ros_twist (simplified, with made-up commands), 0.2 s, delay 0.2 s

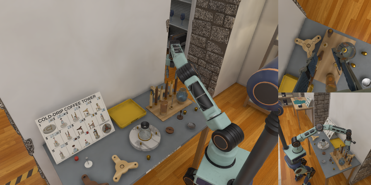R 526 -493 1000, 6 -21 -98, -95 -31 1, 48. Base. Camera 62 721 1846, 42 -66 -62, -85 -53 -1

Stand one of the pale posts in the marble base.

twist: {linear: {x: 0.003, y: -0.011, z: -0.005}, angular: {x: -0.02, y: 0.00, z: -0.03}}
gripper: {position: 0.048}
cmd_vel: {linear: {x: 0.000, y: 0.000}, angular: {z: 0.00}}
